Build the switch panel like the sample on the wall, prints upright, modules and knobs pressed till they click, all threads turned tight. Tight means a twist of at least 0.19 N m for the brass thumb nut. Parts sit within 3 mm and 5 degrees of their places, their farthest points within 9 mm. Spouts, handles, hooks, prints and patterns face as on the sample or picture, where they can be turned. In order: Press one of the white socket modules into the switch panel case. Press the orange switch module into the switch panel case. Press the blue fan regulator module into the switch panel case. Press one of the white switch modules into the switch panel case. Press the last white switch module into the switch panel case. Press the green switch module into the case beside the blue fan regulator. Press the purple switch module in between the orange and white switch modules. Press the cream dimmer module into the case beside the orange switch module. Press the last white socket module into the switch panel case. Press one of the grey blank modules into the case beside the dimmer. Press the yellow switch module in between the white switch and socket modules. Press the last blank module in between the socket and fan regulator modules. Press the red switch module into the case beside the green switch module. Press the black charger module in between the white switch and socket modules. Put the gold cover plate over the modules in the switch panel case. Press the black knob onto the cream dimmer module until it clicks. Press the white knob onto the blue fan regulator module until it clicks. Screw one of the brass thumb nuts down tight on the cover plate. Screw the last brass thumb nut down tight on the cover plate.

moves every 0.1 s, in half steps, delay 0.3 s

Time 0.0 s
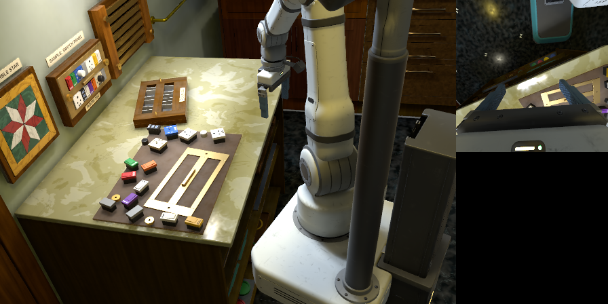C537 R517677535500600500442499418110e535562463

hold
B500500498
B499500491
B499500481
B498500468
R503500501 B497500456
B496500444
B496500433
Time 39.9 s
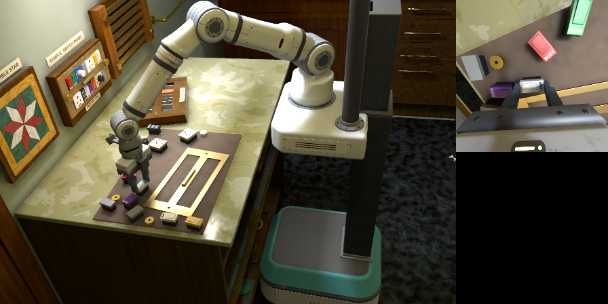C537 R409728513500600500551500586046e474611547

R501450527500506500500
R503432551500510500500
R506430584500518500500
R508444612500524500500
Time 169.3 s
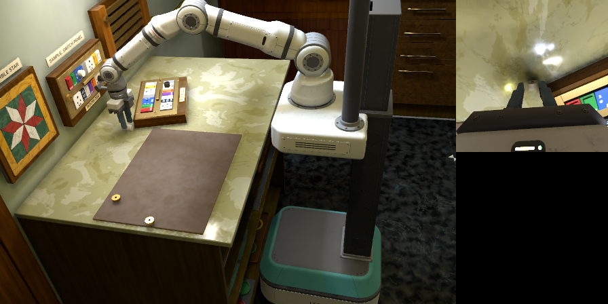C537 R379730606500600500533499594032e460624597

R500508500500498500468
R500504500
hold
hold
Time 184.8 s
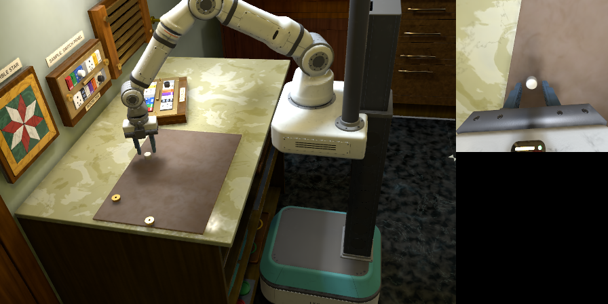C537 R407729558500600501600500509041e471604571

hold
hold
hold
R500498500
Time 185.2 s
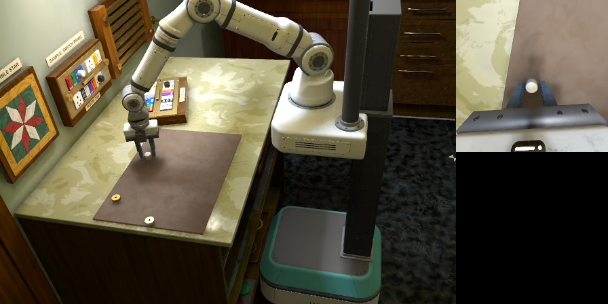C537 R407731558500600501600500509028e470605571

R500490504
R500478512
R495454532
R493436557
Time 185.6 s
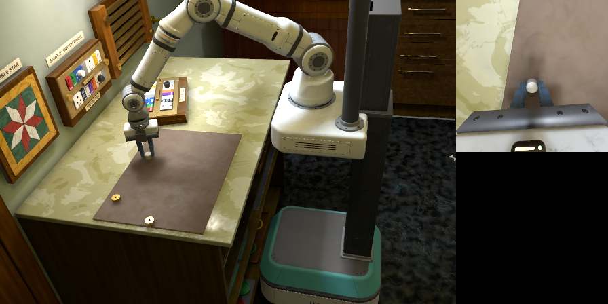C537 R407731558500600501600500509024e470605571

R489428587499502498500
R487434611
R482456627500502500500
R482478634
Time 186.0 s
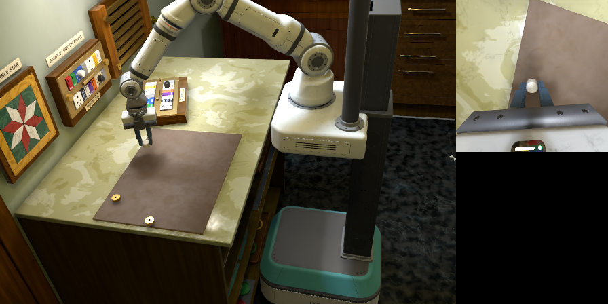C537 R406723565500600501600500509024e473600575

R481492637502502499500
R482496639
R484500638503502501500
R483500636501502502500
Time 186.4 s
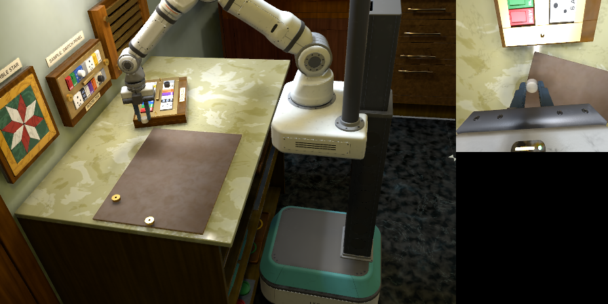C537 R402713593500600500600500508024e475597588

R484500626
R485502612500502500500
R490506584
R493508557
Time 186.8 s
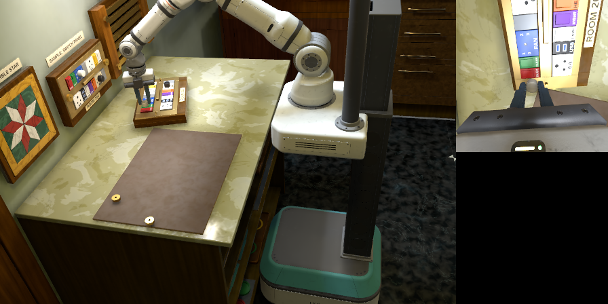C537 R398713622500600500600500506024e474601603

R496508530
R498506513
hold
hold
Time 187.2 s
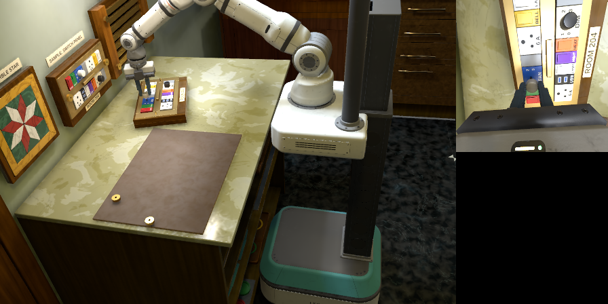C537 R395714637500600500600500505024e472607613

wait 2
R500502500
R500504500
R500508500
R500512500
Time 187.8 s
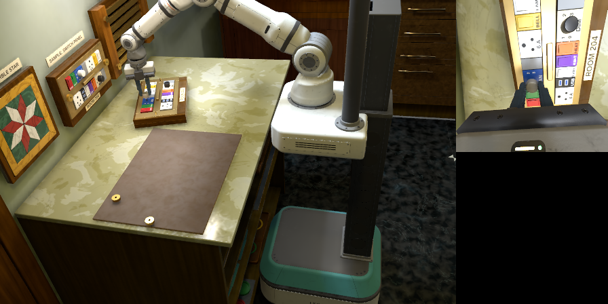C537 R395715638500600500600500505024e472608614

R500516500
R500518500501502502500
R500522500
R502526499500500500500
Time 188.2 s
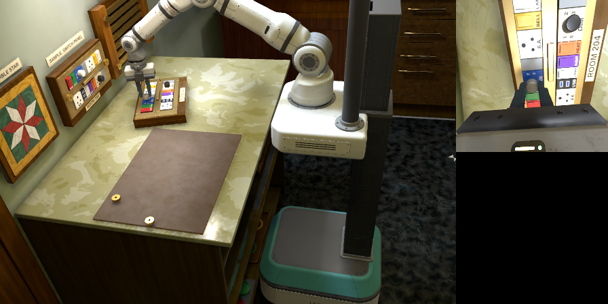C537 R395717638500600500600500505024e471609614

R500530500
R502538499
R502544499
R500546500
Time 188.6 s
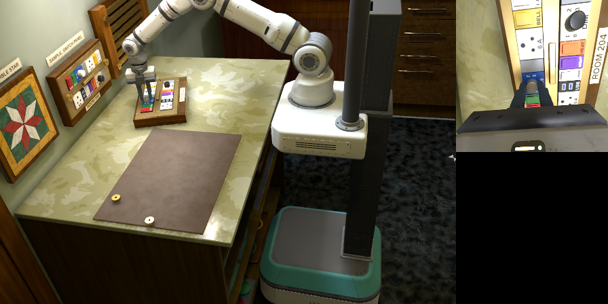C537 R395720638500600500600500505024e470611614

R500548500
hold
hold
R502524499
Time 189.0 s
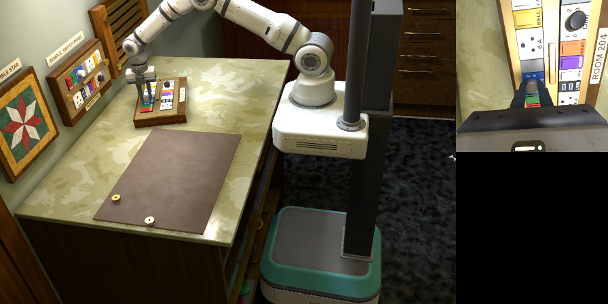C537 R395720638499600501600501505024e470612614

R502504499499500498510
R502500499
hold
hold
R500498500
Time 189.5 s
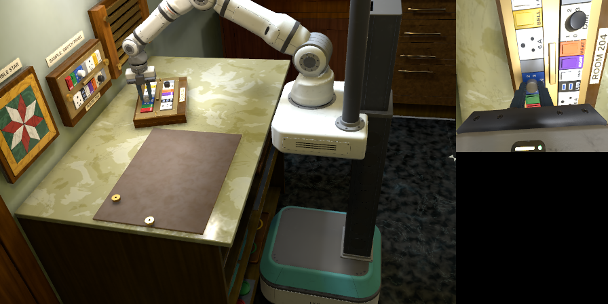C537 R395720638500600500600500505024e470611614

hold
R499496498
R500490491
R499484478
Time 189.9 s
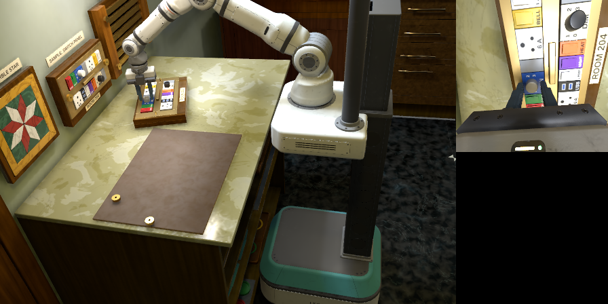C537 R395720638500600500600500505034e470611614

R498476453500498500500
R496476424
R495484393500498500500
R493494370500496500508
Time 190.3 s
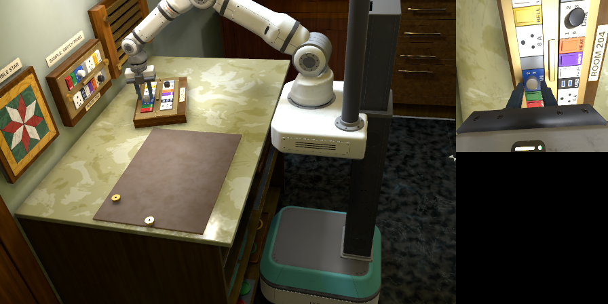C537 R395718636500600500600500505034e471609613

R492500360500496500500
R493502357500496500500
R491500358500496500500
R491498358
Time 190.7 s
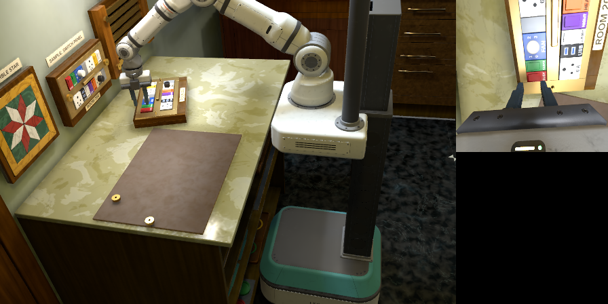C537 R394715616500600500600500507034e471604602

R493500357498496501500
R493502357
R493500357499496498500
R491500358499496498500
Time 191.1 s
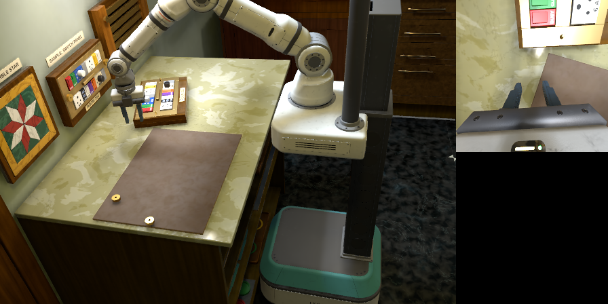C537 R393715586500600501600500509042e470604586

R491502358500496500500
R491502358498496501500
R493508357498496501500
R492514360
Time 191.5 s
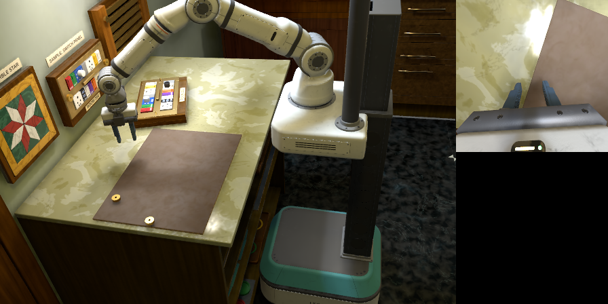C537 R391715560500600501599499512042e469607571

R491526367500496500500
R494534379
R496538408
R497534437498498501500
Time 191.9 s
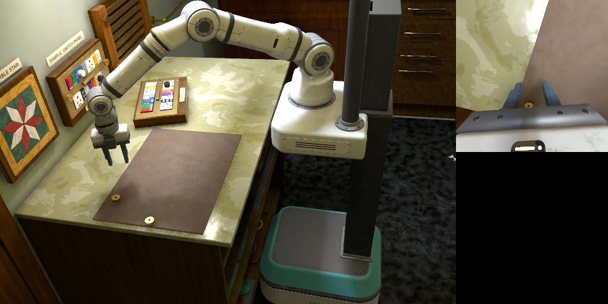C537 R390717527500600501599500514042e468616556

R497524467
R497514486
R498506497
hold
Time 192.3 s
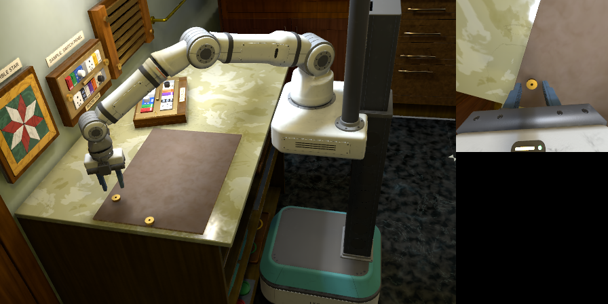C537 R389723508500600501599499516042e466630545

hold
hold
R504504500
R505510502
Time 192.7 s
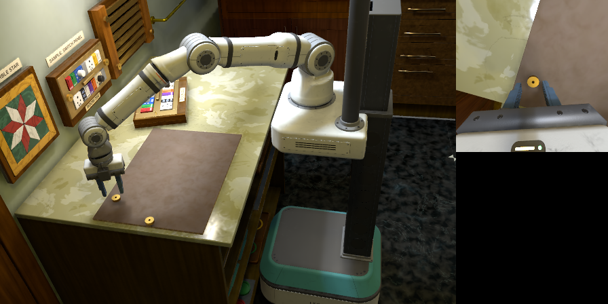C537 R389726505500600501599500517042e466632544

R504518500498500501500
R503524501
R501522502
R500516500500500500460
R500506500500500500460
